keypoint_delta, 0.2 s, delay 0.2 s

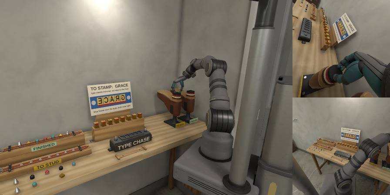R 222 277 1209, -1 100 1, -98 -1 22, 21, tips 13 23 104, 18 56 105, 4 57 105. Base. Camera 527, 0 26 97, 100 -2 0

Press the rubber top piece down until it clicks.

R501517500504500498495500500t500499500i500501500m500500500 B500500500
